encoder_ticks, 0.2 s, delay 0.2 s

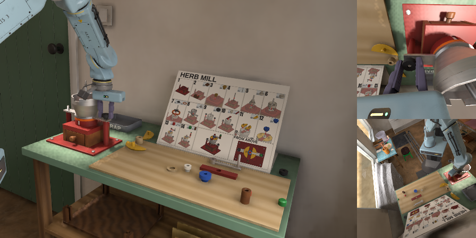R joints -28 44 23 97 -36 52 -12, 451 372 121, 0 0 -100, -87 49 0, 27. Torso joints 480. Base. Camera 409 -626 429, 29 91 -30, 96 -28 7
1729,2544,2313,3153,1633,2635,1910,27,480,0,0,2048

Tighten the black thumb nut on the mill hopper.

1635,2538,2175,3120,1764,2635,2352,0,480,0,0,2048
